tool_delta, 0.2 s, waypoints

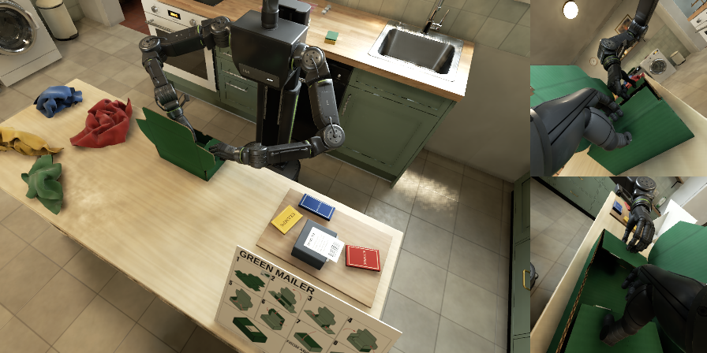R -274 879 819, -2 100 2, 64 3 -77, 33, tips 16 7 92, 13 69 91, 5 37 62, -8 34 56, -18 33 50. L -146 872 730, -52 83 20, 78 55 -31, 28, tips 13 -20 104, 17 -61 105, 3 -62 105, -10 -58 102, -23 -59 92. Base. Camera 1769, 4 81 59, 100 -5 0

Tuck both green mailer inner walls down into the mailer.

R499500507499500500501t499500503i501500500m500500500r500500499l499500499 L501496506482502503499t500501500i500501500m500503500r500502500l500502500 B500500500
